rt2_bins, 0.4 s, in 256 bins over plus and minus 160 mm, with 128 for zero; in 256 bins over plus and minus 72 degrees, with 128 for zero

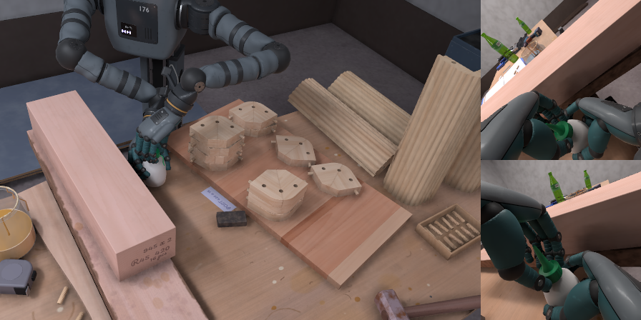R 464 177 48, 59 63 -50, 73 -68 0, 47, tips 20 14 124, 25 74 125, 8 79 125, -10 44 56, -22 42 51. L 457 170 104, 0 0 -100, -73 68 0, 23, tips 16 -26 124, 22 -65 125, 4 -64 125, -12 -59 122, -28 -60 109. Camera 1313 502 921, -74 -9 -67, -21 97 10

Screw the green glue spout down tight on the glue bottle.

0 128 128 128 128 128 128 169 128 128 128 128 128 128 128 127 127 128 128 128 128 128 128 131 130 128 128 128 68 240 127 127 128 127 130 127 128 127 129 128 128 128 128 128 128
